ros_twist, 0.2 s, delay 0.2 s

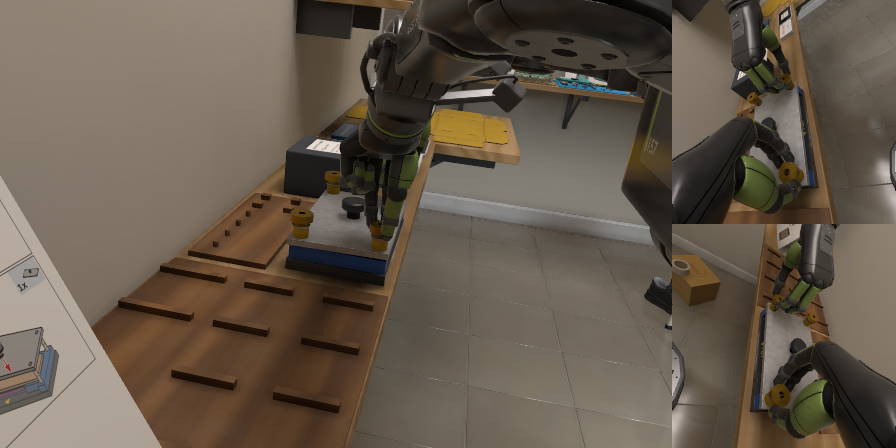R 389 -146 74, -1 0 -100, 40 92 -1, 20, tips 14 28 124, 24 63 125, 6 63 125, -10 42 56, -22 41 51. L 389 36 77, 0 1 -100, -33 94 1, 19, tips 17 -28 124, 23 -62 125, 6 -63 125, -10 -43 56, -22 -42 51. Base. Camera 330 717 327, 15 -92 -35, -98 -20 10

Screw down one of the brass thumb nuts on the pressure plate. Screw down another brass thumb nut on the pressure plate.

right_twist: {linear: {x: 0.001, y: 0.001, z: -0.002}, angular: {x: -0.02, y: 0.02, z: -1.57}}
right_gripper: {position: 0.005}
right_thumb: {thumb_x: 0.008, thumb_y: 0.015, thumb_z: -0.003}
right_index: {index_x: -0.002, index_y: -0.007, index_z: -0.003}
right_middle: {middle_x: 0.000, middle_y: 0.000, middle_z: 0.000}
right_ring: {ring_x: 0.000, ring_y: 0.000, ring_z: 0.000}
right_little: {little_x: 0.000, little_y: 0.000, little_z: 0.000}
left_twist: {linear: {x: -0.003, y: 0.002, z: 0.000}, angular: {x: -0.02, y: 0.02, z: -1.59}}
left_gripper: {position: 0.005}
left_thumb: {thumb_x: -0.006, thumb_y: -0.001, thumb_z: 0.002}
left_index: {index_x: 0.000, index_y: 0.000, index_z: 0.000}
left_middle: {middle_x: 0.000, middle_y: 0.000, middle_z: 0.000}
left_ring: {ring_x: 0.000, ring_y: 0.000, ring_z: 0.000}
left_little: {little_x: 0.000, little_y: 0.000, little_z: 0.000}
cmd_vel: {linear: {x: 0.000, y: 0.000}, angular: {z: 0.00}}
